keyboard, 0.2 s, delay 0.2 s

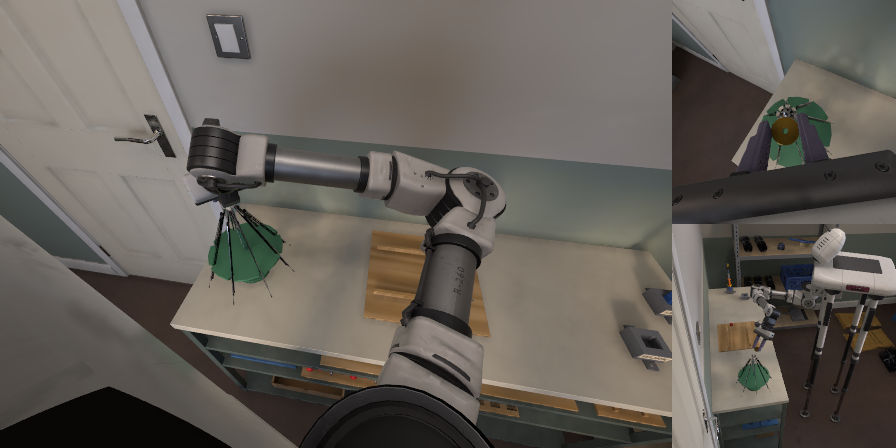R -236 383 447, -33 77 55, 85 -1 52, 32. Base. Head 30 47. Camera 709, 0 73 68, 100 0 0

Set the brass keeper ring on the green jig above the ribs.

> a6 f2 w11 q1 x9
